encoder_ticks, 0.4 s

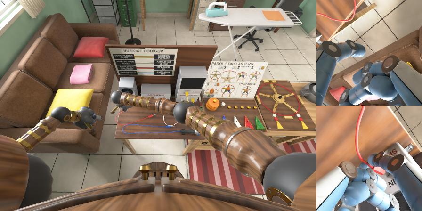R joints -14 44 -74 57 21 -70 77, 653 242 61, 38 0 -93, 93 0 38, 0, tips 0 23 145, 11 0 180, 0 -24 103, -10 0 180. L joints 105 61 -124 117 49 -55 27, 488 428 143, 34 -18 -92, -94 -6 -33, 0, tips 0 -22 147, 22 0 179, 0 24 103, -23 0 179. Torso joints 581. Base. Head 0 60. Camera 101 6 1009, 49 0 -87, 0 -100 0
1886,2554,1207,2697,2292,1248,2919,0,0,23,145,11,0,180,0,-24,103,-10,0,180,3238,2743,642,3374,2604,1422,2353,0,0,-22,147,22,0,179,0,24,103,-23,0,179,581,0,0,2048,2048,2733

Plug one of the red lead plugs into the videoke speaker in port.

1886,2562,1214,2693,2297,1246,2910,0,0,28,137,-2,2,173,0,-25,110,3,2,172,3238,2743,642,3374,2605,1422,2353,0,0,-28,138,22,0,178,0,26,111,-23,0,179,581,0,0,2048,2050,2733
